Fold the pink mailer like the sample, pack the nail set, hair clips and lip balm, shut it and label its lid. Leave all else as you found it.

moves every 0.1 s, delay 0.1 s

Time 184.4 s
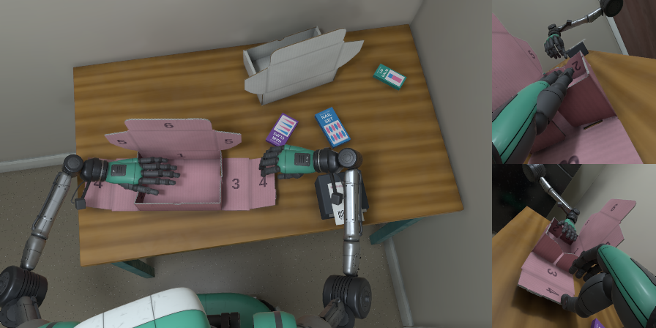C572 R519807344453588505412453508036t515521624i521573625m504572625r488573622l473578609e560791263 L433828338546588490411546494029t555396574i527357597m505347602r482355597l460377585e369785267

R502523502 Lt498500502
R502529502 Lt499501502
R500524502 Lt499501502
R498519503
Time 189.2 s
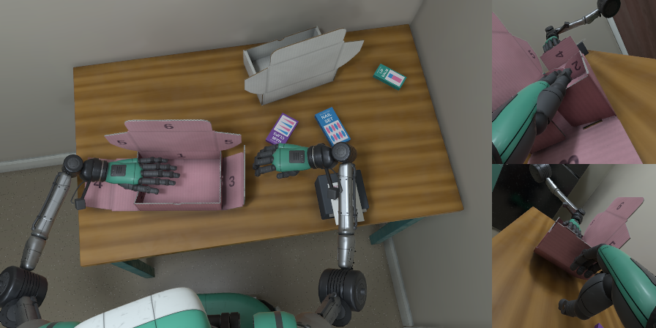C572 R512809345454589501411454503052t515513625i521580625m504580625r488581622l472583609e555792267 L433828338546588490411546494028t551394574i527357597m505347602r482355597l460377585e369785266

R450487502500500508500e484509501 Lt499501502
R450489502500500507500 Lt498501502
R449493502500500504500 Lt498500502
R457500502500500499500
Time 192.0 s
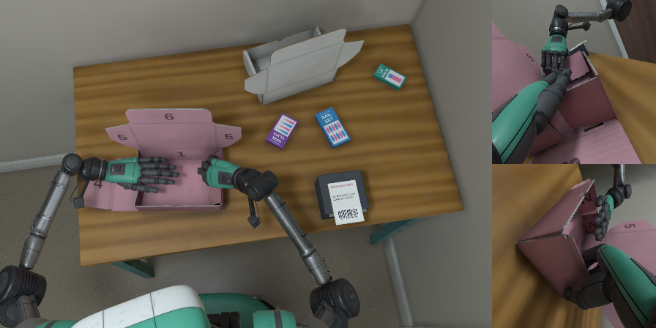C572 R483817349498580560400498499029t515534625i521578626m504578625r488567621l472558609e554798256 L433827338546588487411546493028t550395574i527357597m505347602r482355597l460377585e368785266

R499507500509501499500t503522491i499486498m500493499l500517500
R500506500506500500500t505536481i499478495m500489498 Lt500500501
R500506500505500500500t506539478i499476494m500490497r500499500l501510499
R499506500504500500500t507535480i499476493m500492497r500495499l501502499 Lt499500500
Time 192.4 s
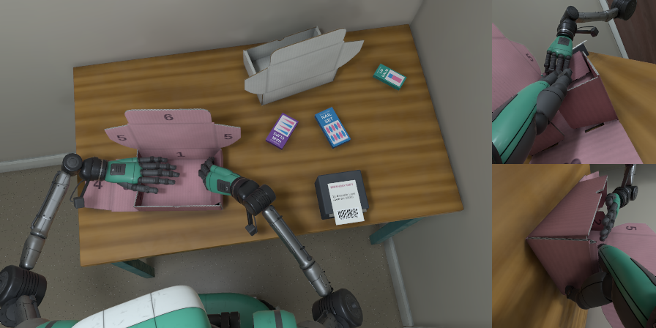C572 R484819349500572570400500500016t513542622i521575625m504572624r488572621l472573610e555799252 L433827338546588487411546493028t552395574i527357597m505347602r482355597l460377585e368785266

R498506500t508531482i499477493m500491497l500499500
R498508500501499500500t508530483i499479494r500495499
R499509500r500497500l500499500 Lt501500500
R499510500i500483495m500495499r500499500 Lt502500500
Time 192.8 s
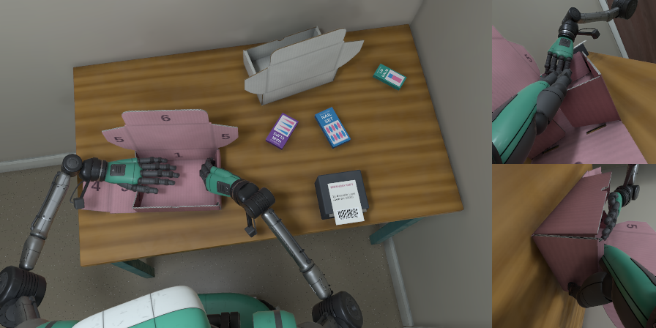C572 R483819350501570571400501501008t513545621i521568624m504568623r487567621l472573609e555800251 L433827337546588488411546494028t550395574i527357597m505347602r482355597l460377585e368785266

Rt509531483i500484495m500494499r500495499l500498500 Lt504501500
Rt508532481m500495499r500496499 Lt504501500
hold
Rr500498500
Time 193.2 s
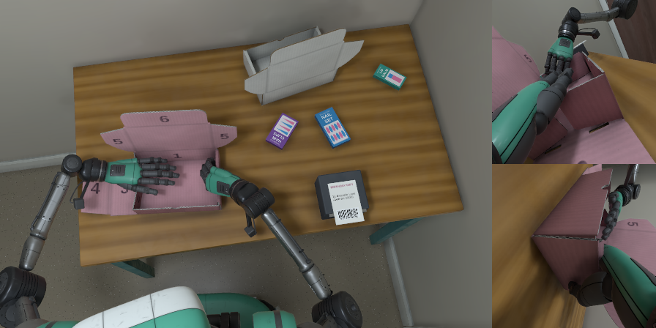C572 R483819350502570571400501502006t512546621i521566624m504567623r487567621l472571609e555800251 L433827337546588488411546494029t554396574i527357597m505347602r482355597l460377585e368785266

R499510500
R498512500
R498514500r500498499
R498516500
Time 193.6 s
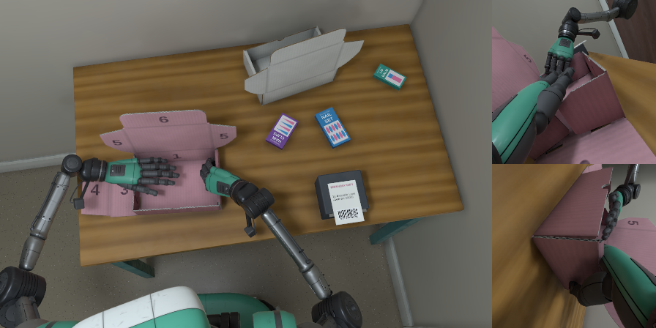C572 R483819350502570571400501502005t512546621i521566624m504567623r487567621l472571609e555800251 L433827337546588488411546493029t556396574i527357597m505347602r482355597l460377585e368785266

R498517500
Rr501495499
R499514500
R500510500
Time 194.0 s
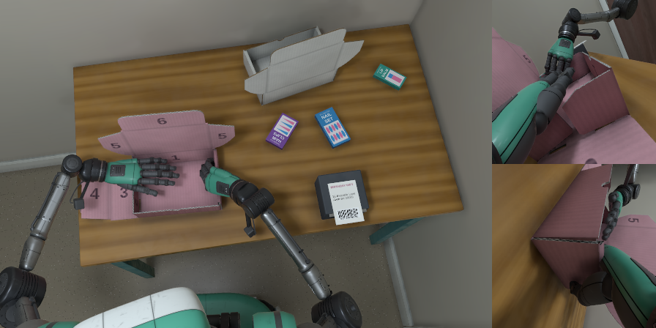C572 R483820350501571571400500502004t511547621i521565624m504567623r488568621l472571609e555800252 L433827337546588488411546493029t556396574i527357597m505347602r482355597l460377585e368785266

R501505500
R501501500
R501499500i499485495
Rt508529482 L500500500
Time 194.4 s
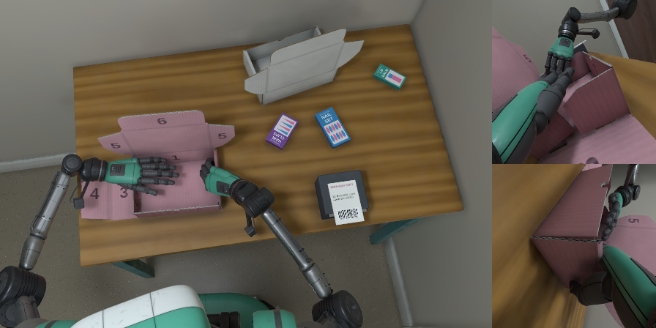C572 R483819350501571571400501501004t512548621i521566624m504568624r488568621l472571609e555799252 L433827337546588488411546493029t556396574i527357597m505347602r482355597l460377585e368785266

R500501500
R500503500t507526484i499486495m500496498
R500505500t506520489i499490497m500498499r500496499
R500508500t506524487i499488496m500496499
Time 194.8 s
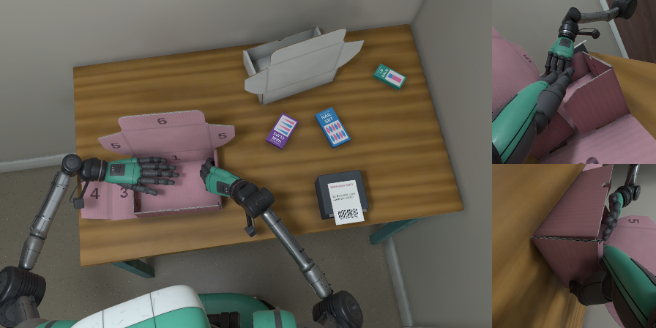C572 R483819350501570571400501501004t512548621i521566624m504568623r488568621l472571609e555799252 L433827337546588488411546493029t556396574i527357597m505347602r482355597l460377585e368785266

R501509500t507527484i499485495m500495499r500495499
Rt508529482
Rt508531481i499483494m500493498l500498500
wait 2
R501510500t507525487i500487496m500495499
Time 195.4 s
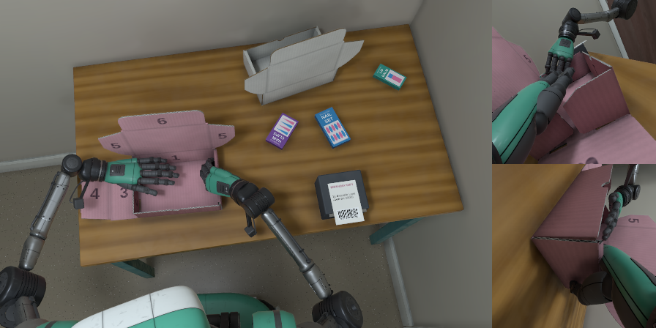C572 R483819349501571571400501501003t511548621i521566624m504567624r488568621l472569609e555799252 L433827337547588488411546493029t556396574i527357597m505347602r482355597l460377585e368785266

R501513500t506518491i500491497m500497499r500496499
R501516500t506515494i500493499m500499500r500497499
R501518500t506512495i500495499
R501519500t506510496i500496499m501500500r500498500
Rt506509497i500497499
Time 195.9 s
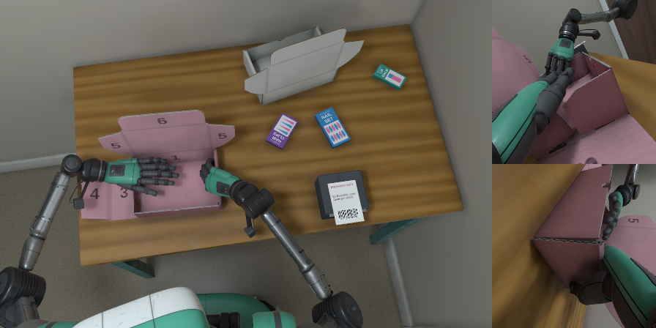C572 R483820349501571571400500502005t511546622i521565625m504568624r487568621l472569609e555799251 L433826337547588488411546493029t556396574i527357597m505347602r482355597l460377585e368785266

R502519500t505508497i500498499m500501500
R502519501t505508497
Ri500499500
R502519501t505507497
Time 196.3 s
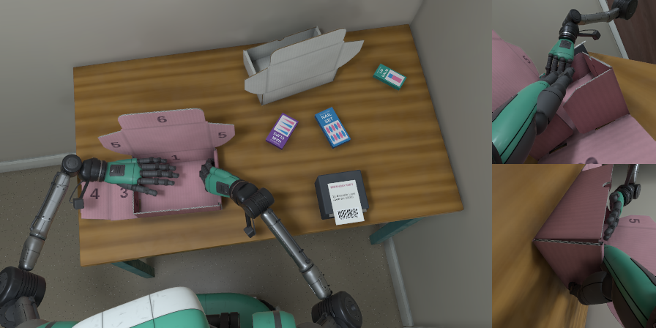C572 R483821349501571570400500502007t511545622i521565624m504568624r487568622l472569609e555800252 L433826337547588488411546493029t556396574i527357597m505347602r482355597l460377585e368785266

Rt505507498
hold
Rl500499500
hold
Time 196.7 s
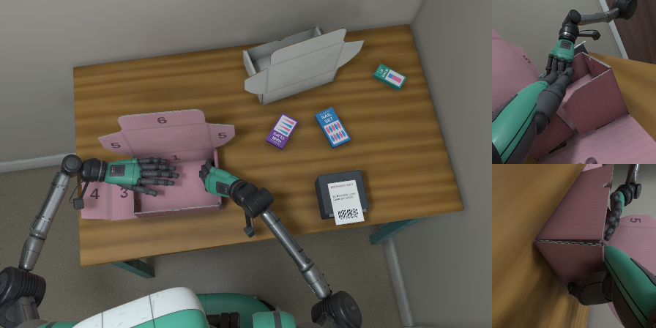C572 R483821349501572569400500502008t512544623i521565624m504569624r487567622l472569609e555800252 L433827337547588488411546493029t556396574i527357597m505347602r482355597l460377585e368785266

hold
R503513501t502504499
R503509502t499500500i500499500r500499500l500501500
R502504502t500499500i500501500m500501500r500501500l500502500
R503500502t500498500i500502500m500502500r500502500l500503500
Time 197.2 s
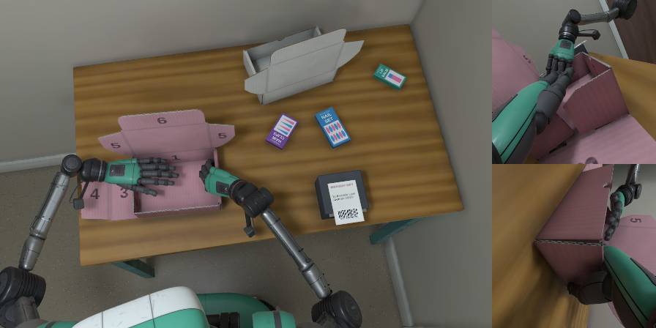C572 R483821349501572569400500501008t512544623i521565625m504569624r487567622l472568609e555800252 L433827337547588488412546493029t556396574i527357597m505347602r482355597l460377585e368785266

R502496503t500498500i500503500m500503500r500503500l500503500
R502491502502499501500t500497500i500503500m500504500r500504500l500503500 L500499499
R502477498495499502500t501490501i500504501m500504501l500503500 L496488493500496499500
R502464495488498502500t502486501m500502501r500501500l501500500 L491476486500492499500
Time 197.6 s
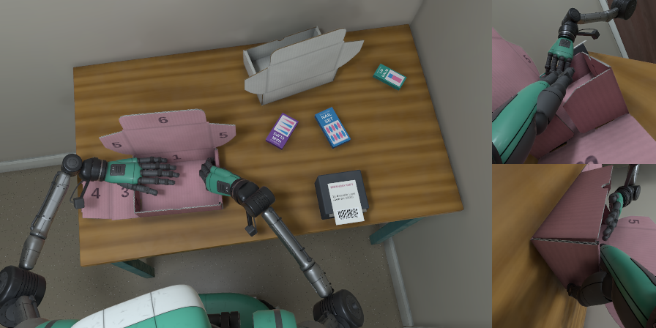C572 R483819350501571571400500501014t512541623i521568625m504572624r487570622l472572609e556799252 L433826337546588488411546493029t556396574i527357597m505347602r482355597l460377585e368785266

R501459492484498503500t502487501i500501501m500500501r500498500l500498500 L481469484500493500500
R500462492483500502500i500498500m500498500r500497500l500498500 L473469488
R495477495483503500500t501496500i500497500m500497500 L466472492501499500500e478482487
R490492497484505499500m500496500 L462476494502500501500
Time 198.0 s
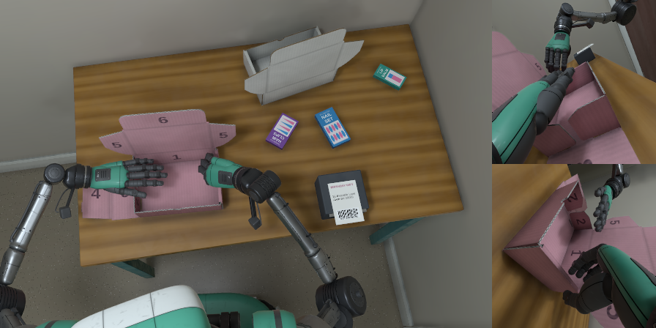C572 R484804346497584555400497499029t514527624i521570626m504573625r487570622l472571609e557794262 L426815332548588492412546486029t556396574i527357597m505347602r482355597l460377585e357781257

R487499496484507498500i500499500m500496500 L458482496504500503500
R487499496484507497500 L455488496506501504500
R486500496484507497500 L454490496507501504500
R486500496484507497500 L457491497506500504500
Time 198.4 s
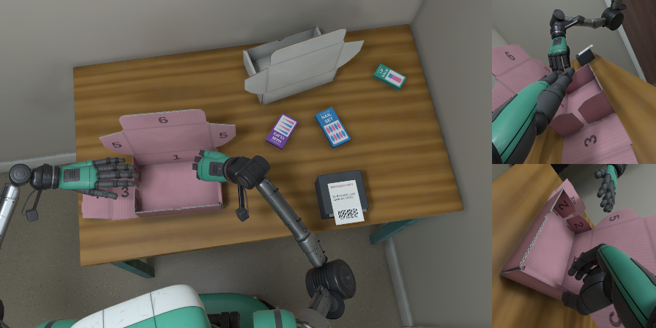C572 R478802344504595530400501510028t515525624i521568626m504568625r487569622l472571609e548791273 L405806330544590499411544489029t556396574i527357597m505347602r482355597l460377585e348773249

R487500496484507497500 L473495498504500503500
R488501496485507497500
R488505497486507498500
R489512498488506498500
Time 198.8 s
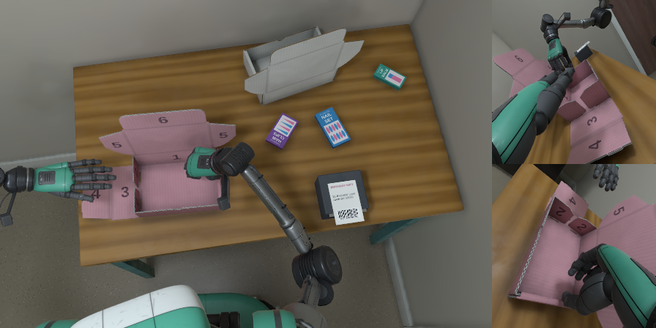C572 R474803341509599509402507518028t515525624i521568626m504568625r487569622l472571609e542789278 L396804330541591504409542492029t556396574i527357597m505347602r482355597l460377585e346771247

R490528498493505499500 L500500500
R492540498498504500500
R496537498 L500500500
R499525499
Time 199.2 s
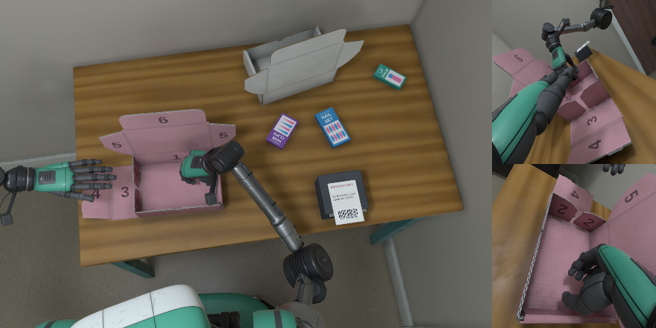C572 R469816340511599496404511525028t515525624i521568626m504568625r487569622l472571609e538792277 L396804330541591504409541491029t556396574i527357597m505347602r482355597l460377585e346771247

R500519500
R500517500
R500511500
hold
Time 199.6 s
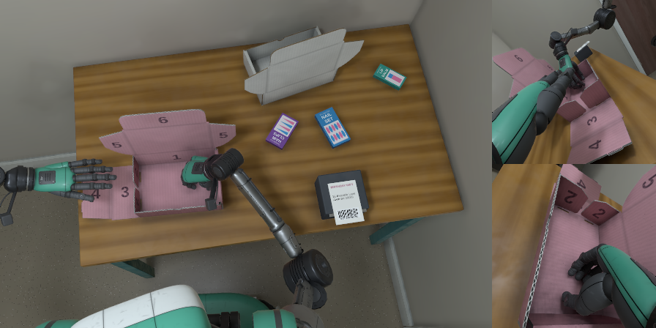C572 R469823340510599497404510525027t515525624i521567625m504568625r487569622l472571609e538794275 L396804330541591504409541491029t556396574i527357597m505347602r482355597l460377585e346771248

hold
Ri500503501m500501501
hold
Ri500504501
L500499500
Ri500505501
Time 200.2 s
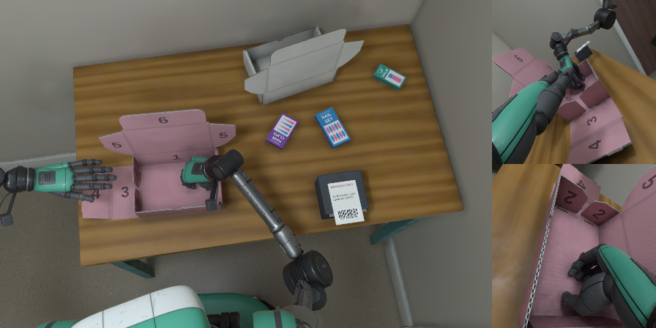C572 R469823340509600498404510525026t515525624i521566625m504568625r487569622l472571609e538794275 L396804330541591504409541492029t556396574i527357597m505347602r482355597l460377585e346771248

Rm500502501
Ri500506501
hold
Ri500506501
R502506500
R502509500i500507501
R502512500
R502514499
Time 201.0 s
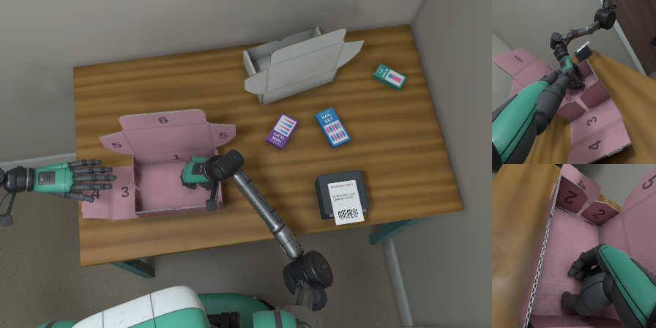C572 R469823340509600498404509525026t515525624i521566624m504567624r487569622l472571609e538794275 L396804330541591504409541492029t556396574i527357597m505347602r482355597l460377585e346771247

R502516499i500508502 L501500501
R503517499i500509503m500504502
R503517499i500511503m500505503
hold
Ri500513503m500506503
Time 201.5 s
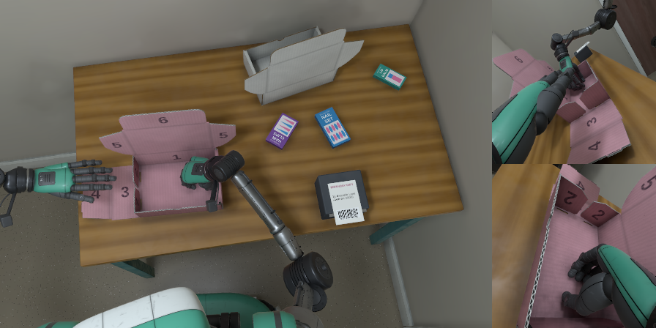C572 R468823340508600499403508525025t515525624i521564624m504566624r487569622l472571609e538794275 L396804329541591504409541492029t556396574i527357597m505347602r482355597l460377585e346771247

Ri500514503m500507503
Ri500515504
Rm499508504 Lt503502501i500502502m500500501
Ri500516504m499509504 Lt519519511i498510510m499506506r500502503l501500501
Ri500517503 Lt521548530i496523520m499518515r502511511l502502504
Ri500518503 Lt500576544i495531523m499532520r503523518l505507509
Rm500509503 Lt457590540i496523515m500532516r504525517l509513513
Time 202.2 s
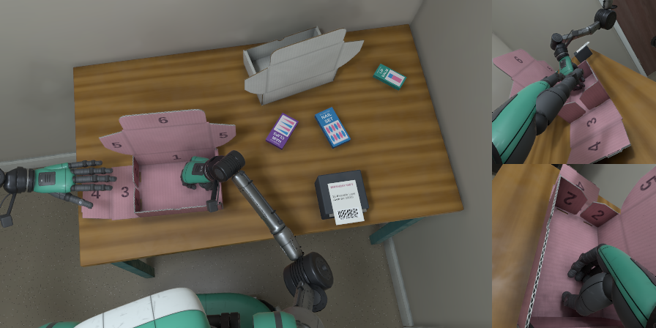C572 R468823340507600498403508525025t515525624i521565625m504567625r487569622l472571609e538794275 L396804329541591504409541492045t576425593i524372611m504359612r483361605l461378587e346771247

Ri501519502 Lt442572522i498517509m500529509r503525513l510515513
Rm500509503 Lt458540505r502517507
Ri501520502m500510503 Lt482520497
Lt491508497l501502502
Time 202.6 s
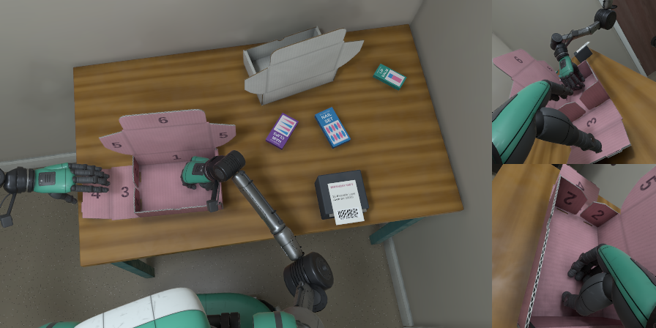C572 R468823340507600499403508525026t515525624i521566625m504567625r487569622l472571609e538794275 L396804329541591504409541492096t525504625i521393624m504391625r487389620l470393600e346771247

R502519499i501521502 L497503505500499499500t493495500i500509501m500506500r500507500l501505503
R502520499m499510503 L493505508500496497500t495486501i500514501m500512500r500512500l501508505
Ri500521502 L491506511500495496500i500514501m500512500r500513500l501508504e500500500
Ri500522502 L490507512500494496500i500512500m500512500r500513500
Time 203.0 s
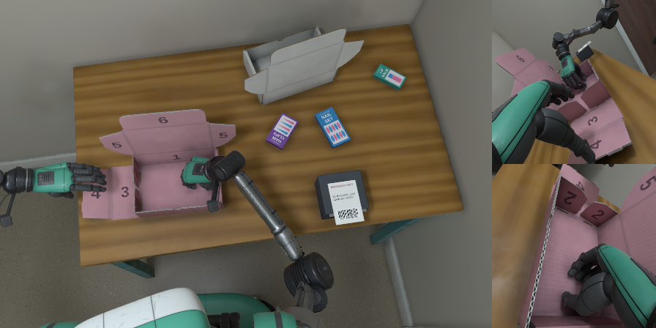C572 R469823340507600499403507525026t515525624i521566625m504568625r487569622l472571609e538794274 L395804330543590505410543490090t515506624i521403625m504399625r487399621l472399604e346771247

L492506510500495496500t500496500i500512500m500512500r500513500l501506503
Ri501523502 L496504506i500511500m500512500r500513500l500509503
Rm499510503 L499502504t500499498i500512500m500512500r500512500l500513502
Lt500493499i500505500m500512500r500511500l500515501
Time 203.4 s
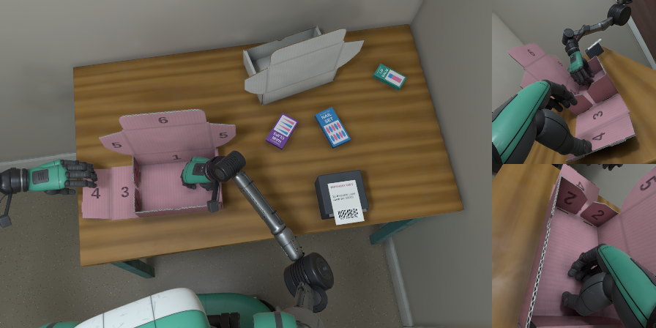C572 R469823340507600499403507525027t515525624i521566625m504568625r487569622l472571609e538794274 L392806333547588508413548484064t515495625i521418625m504415625r487416621l472408608e346772247

Ri501524502 Lt500489500i500505500m500505500r500505500l500512500
Lt500489500i500503500m500505500r500504500l500505500
R501520500i501524502 Li500501500m500501500l500503500
Ri501525502 L499503504t500491499i500506499m500505499
